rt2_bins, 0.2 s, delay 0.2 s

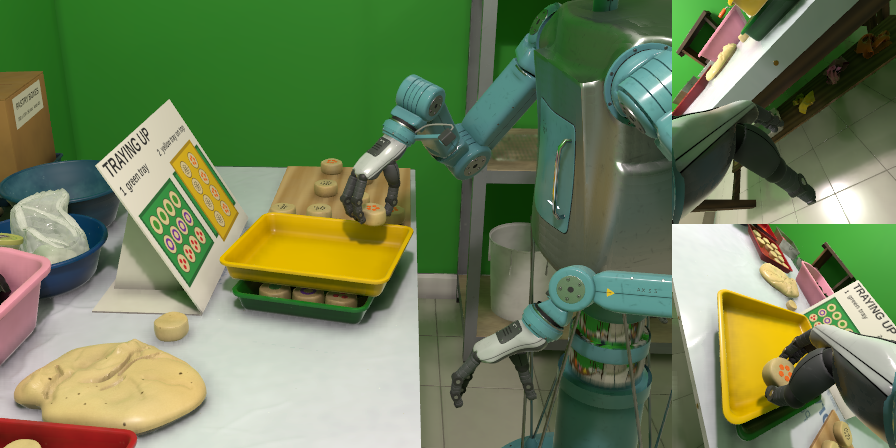R 445 -43 898, 0 0 -100, 90 44 0, 41, tips 15 19 124, 21 75 125, 4 75 125. L 275 240 695, 0 0 -100, -100 0 0, 96, tips 15 12 123, 21 -106 124, 4 -106 125. Base. Camera 560 1309 1449, -3 -92 -39, -100 4 -1

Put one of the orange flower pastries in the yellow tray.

0 128 133 124 129 127 128 185 128 128 128 128 128 128 128 128 128 128 128 128 128 128 128 0 128 128 128 128 128 128 128 128 128 128 128 128
